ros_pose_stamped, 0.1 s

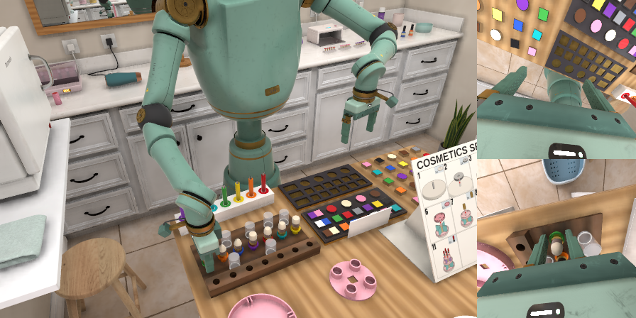R 416 -436 29, 0 0 -100, -98 18 0, 35. L 377 162 171, -1 0 -100, 0 -100 0, 110. Base. Camera 951 -650 713, -71 44 -55, 56 83 -6
right_pose: {position: {x: 0.4158, y: -0.4360, z: 0.0285}, orientation: {x: -0.639, y: 0.769, z: -0.001, w: 0.000}}
right_gripper: {position: 0.0354}
left_pose: {position: {x: 0.3769, y: 0.1622, z: 0.1707}, orientation: {x: 1.000, y: 0.000, z: -0.004, w: 0.002}}
left_gripper: {position: 0.1100}
base: {forward: 0.0000, left: 0.0000, turn_left: 0.000}

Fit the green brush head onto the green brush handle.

right_pose: {position: {x: 0.4156, y: -0.4366, z: 0.0281}, orientation: {x: -0.639, y: 0.769, z: -0.001, w: -0.004}}
right_gripper: {position: 0.0004}
base: {forward: 0.0001, left: 0.0001, turn_left: 0.000}
